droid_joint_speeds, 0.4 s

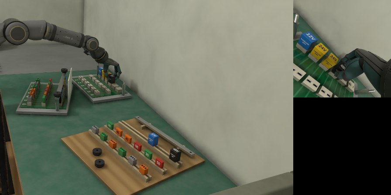R joints -8 67 -3 40 -1 30 6, 740 90 57, 10 1 -99, 99 5 10, 20, tips 11 21 104, 17 53 106, 3 54 105. Torso joints 502. Base. Camera 171 -1240 590, 46 80 -39, 88 -46 11

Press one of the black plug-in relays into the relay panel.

[0.10, -0.25, 0.08, 0.11, 0.03, 0.14, -0.15, 0.57, 0.003, -0.023, 0.001, 0.002, 0.027, 0.000, 0.002, 0.026, 0.000, 0.001, 0.000, 0.000, 0.000]
